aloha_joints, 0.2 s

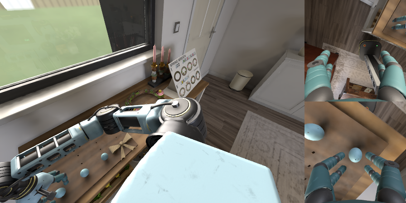R joints 63 5 -76 78 -119 94 149, 455 41 35, 0 0 -100, -16 99 0, 46, tips 18 -31 131, 19 31 131, -19 31 131, -19 -31 131. L joints 119 81 -92 126 -70 108 -41, 345 307 282, 0 0 -100, 0 -100 0, 112, tips 19 66 131, 19 -66 131, -19 -66 131, -19 66 131. Torso joints 700. Base. Head -67 45. Camera 85 -73 582, 27 -65 -71, -92 -39 0
[2.072, 1.413, -1.611, 2.206, -1.228, 1.884, -0.724, 1.00, 0.019, 0.066, 0.131, 0.019, -0.066, 0.131, -0.019, -0.066, 0.131, -0.019, 0.066, 0.131, 1.092, 0.091, -1.325, 1.361, -2.079, 1.646, 2.604, 0.41, 0.018, -0.031, 0.131, 0.019, 0.031, 0.131, -0.019, 0.031, 0.131, -0.019, -0.031, 0.131, 0.700, 0.000, 0.000, 0.000, -1.168, 0.790]

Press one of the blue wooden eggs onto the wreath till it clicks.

[2.072, 1.413, -1.611, 2.206, -1.228, 1.884, -0.724, 1.00, 0.019, 0.066, 0.131, 0.019, -0.066, 0.131, -0.019, -0.066, 0.131, -0.019, 0.066, 0.131, 1.091, 0.092, -1.326, 1.363, -2.080, 1.644, 2.604, 0.40, 0.018, -0.029, 0.131, 0.019, 0.029, 0.131, -0.019, 0.028, 0.131, -0.019, -0.028, 0.131, 0.700, 0.000, 0.000, 0.000, -1.168, 0.790]
